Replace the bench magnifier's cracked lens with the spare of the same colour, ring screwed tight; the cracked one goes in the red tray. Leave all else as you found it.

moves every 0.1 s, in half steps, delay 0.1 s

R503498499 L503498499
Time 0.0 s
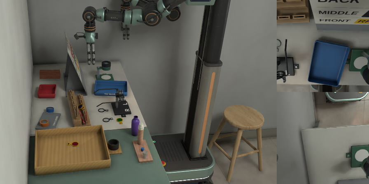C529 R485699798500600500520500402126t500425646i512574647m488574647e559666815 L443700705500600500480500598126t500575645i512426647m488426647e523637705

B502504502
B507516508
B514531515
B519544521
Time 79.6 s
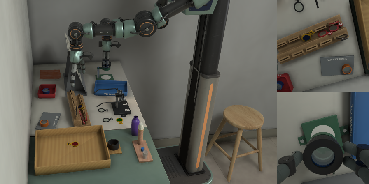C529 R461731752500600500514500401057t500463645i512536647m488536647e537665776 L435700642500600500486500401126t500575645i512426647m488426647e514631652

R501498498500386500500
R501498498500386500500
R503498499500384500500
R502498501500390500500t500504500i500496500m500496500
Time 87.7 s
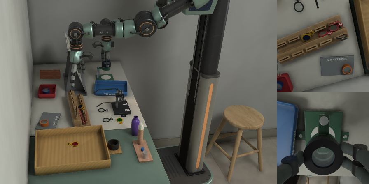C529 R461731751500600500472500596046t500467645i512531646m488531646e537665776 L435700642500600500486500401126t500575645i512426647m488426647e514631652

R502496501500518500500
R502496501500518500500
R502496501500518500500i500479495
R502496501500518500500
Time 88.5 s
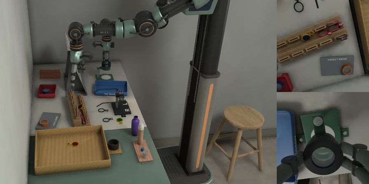C529 R461731751500600500487500599046t500467645i512530646m488531646e537665776 L435700642500600500486500401126t500575645i512426647m488426647e514631652

hold
hold
R502498501500508500500
R502498501500514500500
R502498501500518500500
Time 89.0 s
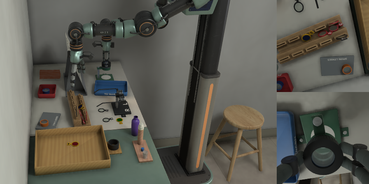C529 R461731751500600500491500600046t500467645i512530646m488531646e537665776 L435700642500600500486500401126t500575645i512426647m488426647e514631652

R502498501500518500500t500527491i500480494m500479494
R502498501500496500500
R502498501500490500500
hold
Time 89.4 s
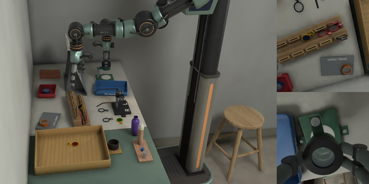C529 R461731751500600500493500600046t500467645i512530646m488531646e537665775 L435700642500600500486500401126t500575645i512426647m488426647e514631652

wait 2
Rt500521494i500485496m500484496
Rt500507499i500495499m500495499
Rt500499500i500501500m500501500
Rt500498500i500502500m500502500
Rt500497500i500503500m500503500
Rt500497500i500504500m500504500
Rt500491500i500509500m500509500
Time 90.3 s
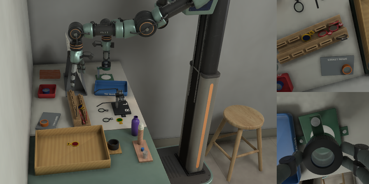C529 R461731752500600500494500600052t500464645i512533646m488533646e537665775 L435700642500600500486500401126t500575645i512426647m488426647e514631652

R503498499t500493500
Rt500496500
hold
hold
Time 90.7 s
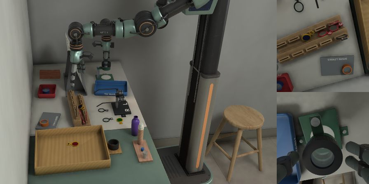C529 R461731752500600500494500600068t500457645i512541646m488542646e537665775 L435700642500600500486500401126t500575645i512426647m488426647e514631652

hold
R503494499
R503480499
R503462499
R502444501
R502432501
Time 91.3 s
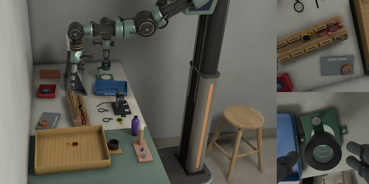C529 R461728751500600500494500600068t500457645i512541646m488542646e537665776 L435700642500600500486500401126t500575645i512426647m488426647e514631652

R502436501
R503448499
R503470499
hold
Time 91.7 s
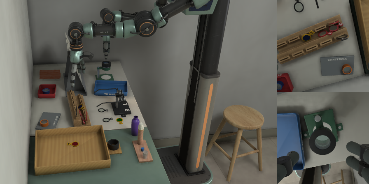C529 R461715752500600500494500600068t500457645i512541646m488542646e536665778 L435700642500600500486500401126t500575645i512426647m488426647e514631652

hold
hold
hold
hold
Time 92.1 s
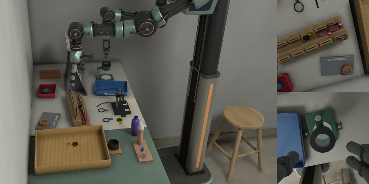C529 R461714752500600500494500600068t500457645i512541646m488542646e536665778 L435700642500600500486500401126t500575645i512426647m488426647e514631652

hold
hold
hold
hold
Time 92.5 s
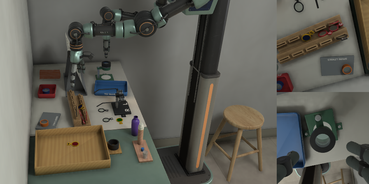C529 R461714752500600500494500600068t500457645i512541646m488542646e536665778 L435700642500600500486500401126t500575645i512426647m488426647e514631652

done
